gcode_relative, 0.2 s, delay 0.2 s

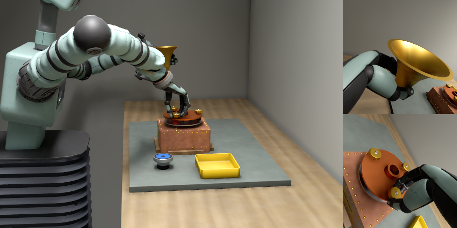R 493 -167 980, 1 0 -100, 90 43 0, 19, tips 14 24 104, 20 56 105, 5 54 104. L 498 302 1079, 0 -95 -31, -100 0 0, 28, tips 13 -18 104, 20 -59 105, 5 -59 105. Base. Camera 349 -1661 1363, 8 97 -25, 100 -9 -1

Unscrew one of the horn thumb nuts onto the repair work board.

T1 G91 G1 X-0.1 Y-0.2 Z-0.7 A-0.3 B-0.1 C-24.2 S24.4
T1 M100 (thumb) 0.4 -2.7 0.4
T1 M100 (index) -0.1 1.3 0.0
T1 M100 (middle) 0.0 1.9 0.4
T2 G91 G1 X0.0 Y0.0 Z0.0 A0.0 B0.0 C0.0 S13.6
